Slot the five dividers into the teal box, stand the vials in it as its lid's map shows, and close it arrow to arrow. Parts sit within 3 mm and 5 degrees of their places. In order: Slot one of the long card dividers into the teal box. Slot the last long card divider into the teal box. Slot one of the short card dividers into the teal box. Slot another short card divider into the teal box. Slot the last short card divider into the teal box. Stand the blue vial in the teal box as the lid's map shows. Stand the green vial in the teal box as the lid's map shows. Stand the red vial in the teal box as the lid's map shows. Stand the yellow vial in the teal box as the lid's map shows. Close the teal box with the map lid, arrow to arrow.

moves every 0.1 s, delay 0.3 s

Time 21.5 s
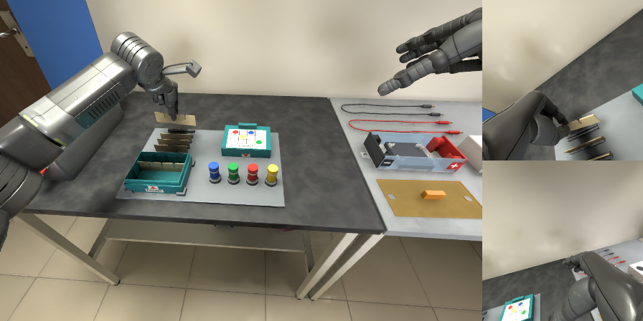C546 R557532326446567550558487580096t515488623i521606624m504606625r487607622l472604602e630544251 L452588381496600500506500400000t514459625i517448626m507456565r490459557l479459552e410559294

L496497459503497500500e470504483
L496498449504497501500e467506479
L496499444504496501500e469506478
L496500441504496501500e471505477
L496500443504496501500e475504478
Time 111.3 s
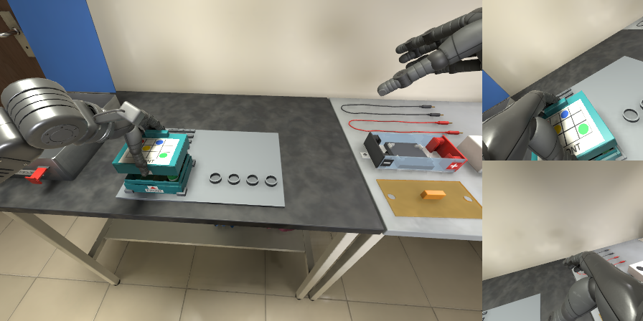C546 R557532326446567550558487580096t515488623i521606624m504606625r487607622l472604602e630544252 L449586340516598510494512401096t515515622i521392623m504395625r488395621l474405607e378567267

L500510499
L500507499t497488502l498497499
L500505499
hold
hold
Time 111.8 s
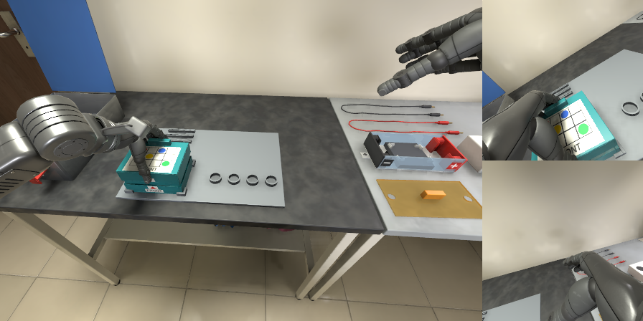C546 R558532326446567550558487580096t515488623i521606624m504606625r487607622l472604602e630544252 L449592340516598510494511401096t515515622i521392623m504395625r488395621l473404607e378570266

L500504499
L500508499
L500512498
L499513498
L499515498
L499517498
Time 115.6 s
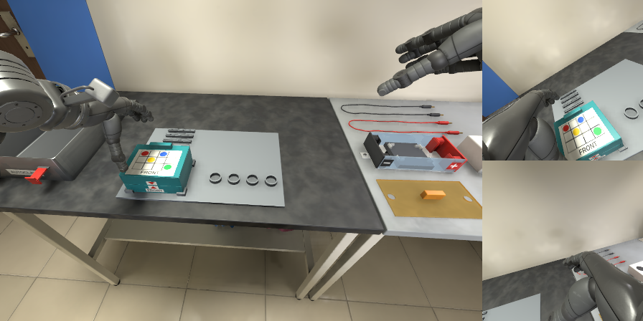C546 R557532326446567550558487580096t515488623i521606624m504606625r487607622l472604602e630544252 L442571335516598510494511401096t515524616i521382617m504382618r488381614l472384594e374560262

hold
hold
hold
hold
hold
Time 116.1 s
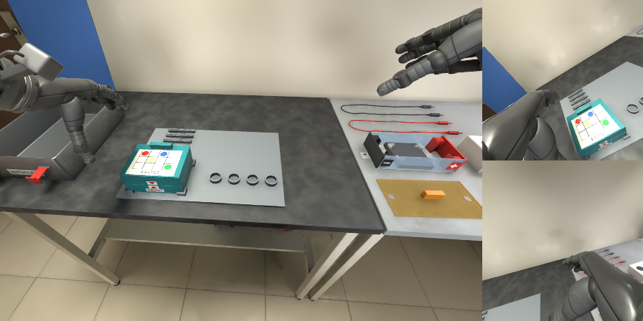C546 R558532326446567550558487580096t515488623i521606624m504606625r487607622l472604602e630544252 L437564331516598510494511401096t515524616i521382617m504382618r488381614l472385594e373558260

hold
hold
hold
hold
hold
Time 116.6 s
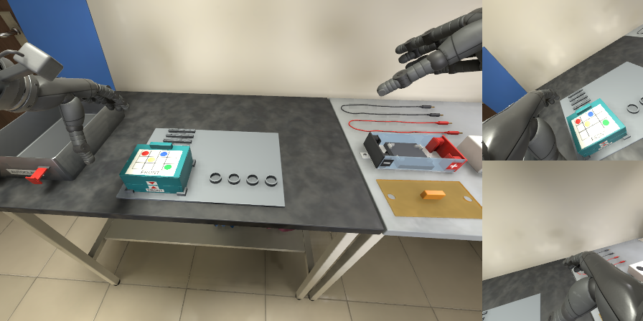C546 R557532326446567550558487580096t515488623i521606624m504606625r487607622l472604602e630544252 L437564331516598510494511401096t515524616i521382617m504382618r488381614l472385594e373558260

hold
hold
hold
hold
hold
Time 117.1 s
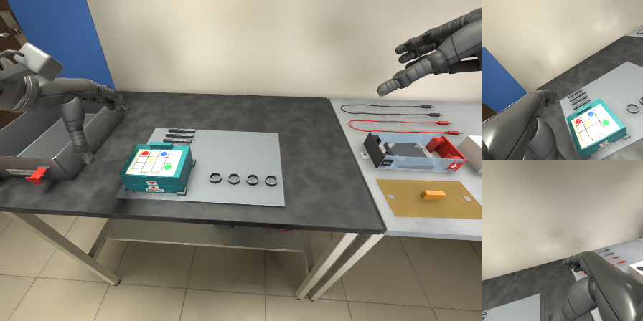C546 R557532326446567550558487580096t515488623i521606624m504606625r487607622l472604602e630544252 L437564331516598510494511401096t515524616i521382617m504382618r488381614l472385594e373558260

done
